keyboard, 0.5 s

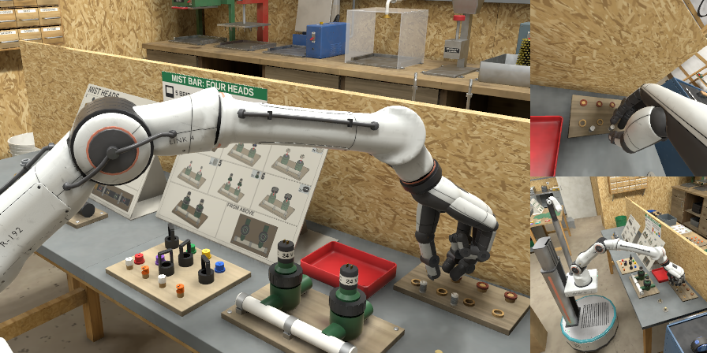R 315 493 865, -2 100 0, 97 2 25, 13, tips 21 49 177, 34 84 178, 9 84 178, -14 57 94, -31 56 84. Base. Camera 581, 0 35 94, 100 0 0

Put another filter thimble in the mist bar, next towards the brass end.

> d19 f20 s8 x1
